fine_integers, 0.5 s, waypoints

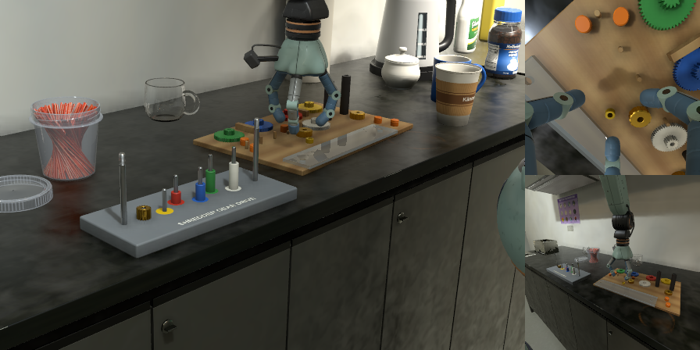R 464 74 49, 1 0 -100, 57 -82 0, 65, tips 0 -41 142, 35 20 143, -35 20 142. Base. Camera -505 1048 447, 69 -64 -34, -67 -74 3
46357,7381,4874,29928,9464,78,6522,0,-4060,14236,3548,2037,14269,-3482,2034,14190,0,0,0

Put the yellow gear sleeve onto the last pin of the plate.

45162,5511,3805,29272,11333,134,3009,0,-2804,13272,2005,1140,13225,-1822,1078,13284,-17,-23,0
